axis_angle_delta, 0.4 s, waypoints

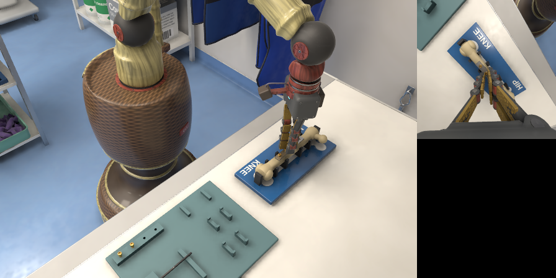R 634 -189 77, 1 -1 -100, -58 82 -1, 6. Base. Camera 757 -825 730, -34 61 -72, 88 48 0

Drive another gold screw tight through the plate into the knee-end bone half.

position: 0.0 -0.6 -0.1; rotation: 0.01 -0.01 -1.00 56.1; gripper: 0.0
base: 0.0 0.0 0.0
